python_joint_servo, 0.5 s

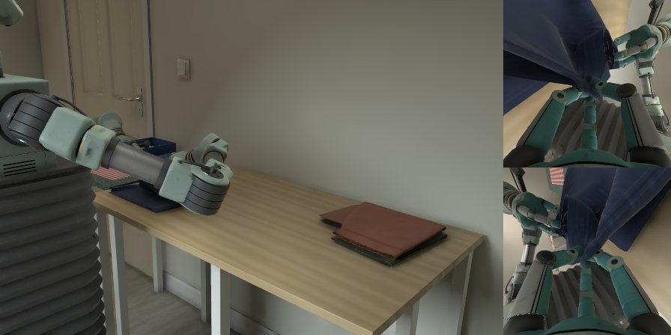R joints 55 46 -61 103 -83 70 -48, 450 -65 107, -12 86 -50, -44 -50 -74, 2, tips 0 -14 146, 1 4 147, -8 2 148. L joints 53 45 -58 103 -86 73 -49, 450 67 108, -12 -86 -50, 44 -50 75, 4, tips 0 13 146, -5 -4 143, -11 1 149. Torso joints 325. Base. Camera -354 -1181 519, 71 65 -27, 68 -73 1
right.servo_j([0.967, 0.797, -1.070, 1.794, -1.454, 1.223, -0.843])
right.gripper.move(0.002)
right.move_thumb(0.000, -0.014, 0.146)
right.move_index(0.001, 0.004, 0.147)
right.move_middle(-0.008, 0.002, 0.148)
left.servo_j([0.928, 0.786, -1.007, 1.793, -1.497, 1.270, -0.848])
left.gripper.move(0.004)
left.move_thumb(0.000, 0.013, 0.146)
left.move_index(-0.005, -0.004, 0.143)
left.move_middle(-0.011, 0.001, 0.149)
torso.move(0.325)
base.move(0.000, 0.000, 0.000)

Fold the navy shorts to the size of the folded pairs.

right.servo_j([0.932, 0.815, -1.111, 1.855, -1.512, 1.210, -0.964])
right.gripper.move(0.040)
right.move_thumb(0.000, 0.013, 0.127)
right.move_index(-0.031, -0.018, 0.112)
right.move_middle(0.031, -0.018, 0.112)
left.servo_j([0.895, 0.804, -1.051, 1.851, -1.551, 1.258, -0.966])
left.gripper.move(0.042)
left.move_thumb(0.000, -0.017, 0.126)
left.move_index(-0.029, 0.017, 0.114)
left.move_middle(0.032, 0.018, 0.111)
